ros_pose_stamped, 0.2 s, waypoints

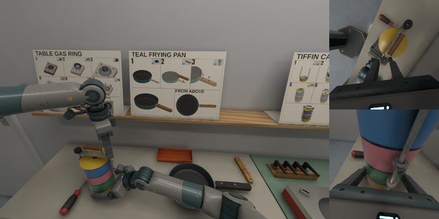R 538 344 26, 16 85 -49, 98 -19 0, 115. L 533 270 248, 0 0 -100, 81 59 0, 35. Base. Head 5 28. Camera 146 10 663, 88 8 -47, 9 -100 0
right_pose: {position: {x: 0.5377, y: 0.3436, z: 0.0262}, orientation: {x: -0.666, y: -0.551, z: -0.387, w: 0.321}}
right_gripper: {position: 0.1148}
left_pose: {position: {x: 0.5328, y: 0.2696, z: 0.2475}, orientation: {x: -0.452, y: -0.892, z: 0.001, w: 0.001}}
left_gripper: {position: 0.0348}
base: {forward: 0.0000, left: 0.0000, turn_left: 0.000}
head: {pan: 0.088, tilt: 0.490}

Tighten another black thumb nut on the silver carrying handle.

right_pose: {position: {x: 0.5376, y: 0.3440, z: 0.0259}, orientation: {x: -0.666, y: -0.552, z: -0.385, w: 0.321}}
right_gripper: {position: 0.1045}
left_pose: {position: {x: 0.5331, y: 0.2696, z: 0.2538}, orientation: {x: -0.452, y: -0.892, z: 0.001, w: 0.001}}
left_gripper: {position: 0.0408}
